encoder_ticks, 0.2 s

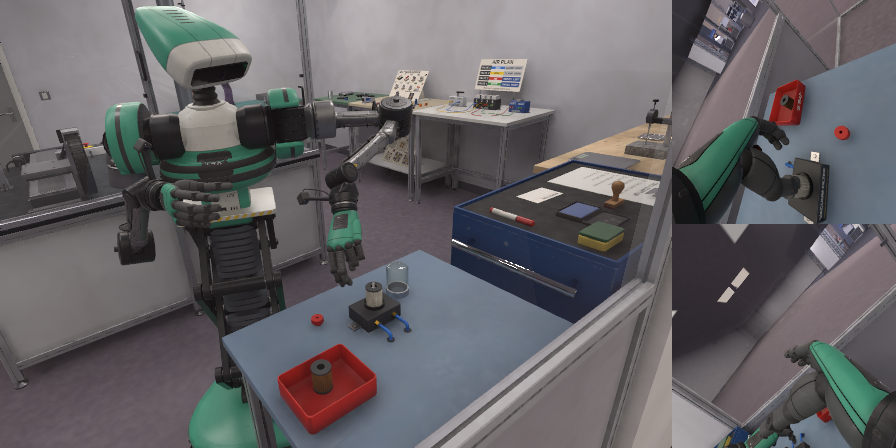R joints 7 10 -20 137 33 -47 73, 419 37 353, 16 99 -4, 98 -15 9, 96, tips 15 -12 123, 21 106 124, 4 106 125, -13 107 122, -28 104 102. L joints 100 86 -113 132 48 -48 31, 421 278 129, 12 20 -97, -90 44 -2, 50, tips 15 -14 124, 23 -79 125, 6 -79 125, -10 -39 64, -22 -40 59. Torso joints 330. Base. Camera 1204 127 611, -90 15 -41, 20 98 -7
2132,2158,1820,3609,2428,1508,2877,96,15,-12,123,21,106,124,4,106,125,-13,107,122,-28,104,102,3181,3028,759,3548,2592,1497,2406,50,15,-14,124,23,-79,125,6,-79,125,-10,-39,64,-22,-40,59,330,0,0,2048

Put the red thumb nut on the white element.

2130,2159,1821,3608,2430,1512,2875,96,15,-12,123,21,106,124,4,106,125,-13,107,122,-28,104,102,3174,2875,728,3566,2478,1341,2804,50,15,-15,124,23,-79,125,6,-78,125,-10,-40,65,-21,-40,59,331,0,0,2048
